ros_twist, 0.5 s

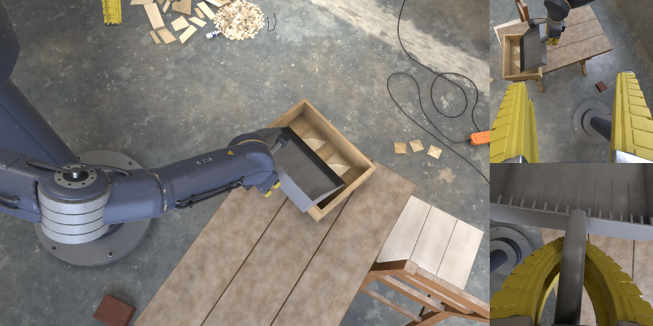R 734 12 899, 13 20 -97, 85 -52 1, 0. L 436 148 1259, 48 -48 -73, -57 -81 16, 110. Camera 774 -370 1926, -9 38 -92, 96 29 2

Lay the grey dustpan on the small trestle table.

right_twist: {linear: {x: -0.012, y: -0.060, z: 0.006}, angular: {x: 0.41, y: -0.28, z: -0.27}}
right_gripper: {position: 0.000}
left_twist: {linear: {x: 0.000, y: 0.000, z: 0.000}, angular: {x: 0.00, y: 0.00, z: 0.00}}
left_gripper: {position: 0.110}
